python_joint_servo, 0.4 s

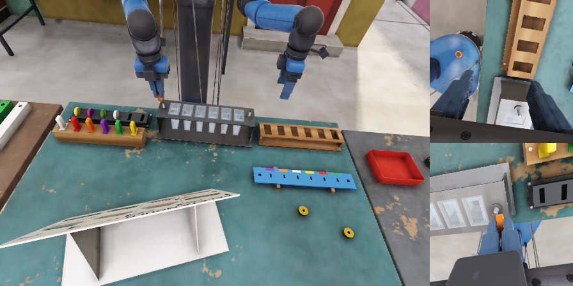R joints -19 0 104 5 -102 21, 415 -78 166, 0 9 -100, -2 -100 -9, 8. L joints 23 -5 115 0 -110 -115, 372 343 195, 0 1 -100, 100 -3 0, 72. Torso joints 845. Base. Camera 1032 87 692, -62 4 -78, -3 100 8
right.servo_j([-0.336, 0.003, 1.815, 0.088, -1.788, 0.374])
right.gripper.move(0.008)
left.servo_j([0.407, -0.082, 2.002, -0.005, -1.917, -2.011])
left.gripper.move(0.072)
torso.move(0.845)
base.move(0.000, 0.000, 0.000)

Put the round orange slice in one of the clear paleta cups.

right.servo_j([-0.514, 0.107, 1.691, 0.098, -1.735, 0.559])
left.servo_j([0.407, -0.083, 2.003, -0.004, -1.917, -2.011])
